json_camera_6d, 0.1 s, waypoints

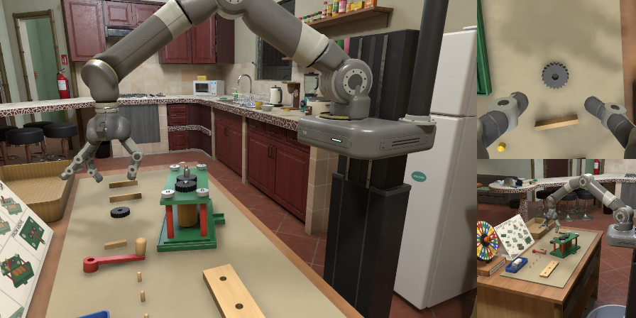R -356 43 867, 1 97 26, -99 4 -13, 67, tips 0 -46 176, 30 123 159, 0 45 178, -30 124 157. Base. Camera 412, 0 -96 -26
{"arm": {"position": [-0.356, 0.043, 0.867], "rotation": [0.132, 0.256, -0.958, -0.991, 0.041, -0.126], "gripper": 0.067, "thumb": [0.000, -0.046, 0.176], "index": [0.030, 0.123, 0.159], "middle": [0.000, 0.045, 0.178], "ring": [-0.030, 0.124, 0.157]}, "base": [0.000, 0.000, 0.000]}

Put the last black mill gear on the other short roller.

{"arm": {"position": [-0.357, 0.083, 0.877], "rotation": [0.166, 0.256, -0.952, -0.986, 0.039, -0.162], "gripper": 0.068, "thumb": [0.000, -0.047, 0.176], "index": [0.030, 0.125, 0.157], "middle": [0.000, 0.045, 0.178], "ring": [-0.030, 0.123, 0.158]}, "base": [0.000, 0.000, 0.000]}
